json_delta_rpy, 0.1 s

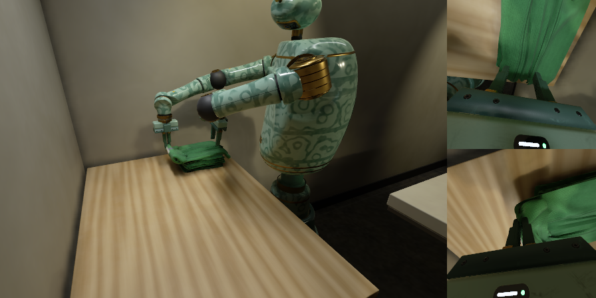R 588 -106 108, -2 5 -100, -88 -48 -1, 6. L 357 -141 131, 14 -12 -98, 49 -85 18, 51. Base. Camera 237 946 560, 7 -91 -40, -100 -7 0

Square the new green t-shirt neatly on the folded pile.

{"right": {"grip": 0.04}, "left": {"position": {"x": 1.7, "y": 10.7, "z": 3.3}, "rotation": {"roll": -2.7, "pitch": -1.3, "yaw": 0.1}}}
